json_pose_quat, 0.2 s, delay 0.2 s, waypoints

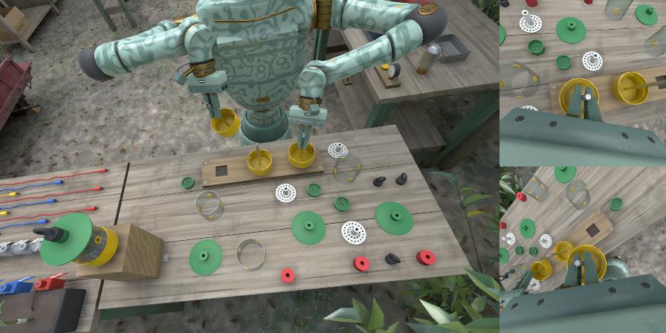R 395 -161 1071, 39 1 -92, -41 -90 -18, 7. L 471 103 948, 54 -21 -82, -36 -93 0, 7. Base. Camera 905 -29 1581, -51 -7 -86, 8 99 -12
{"right": {"position": [0.395, -0.161, 1.071], "rotation": [0.048, -0.954, 0.224, -0.193], "gripper": 0.007}, "left": {"position": [0.471, 0.103, 0.948], "rotation": [0.055, 0.937, -0.176, 0.297], "gripper": 0.007}, "base": [0.000, 0.000, 0.000]}

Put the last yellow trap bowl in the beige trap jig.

{"right": {"position": [0.386, -0.150, 1.011], "rotation": [-0.066, -0.900, 0.352, -0.249], "gripper": 0.000}, "left": {"position": [0.471, 0.103, 0.934], "rotation": [0.059, 0.937, -0.177, 0.294], "gripper": 0.000}}
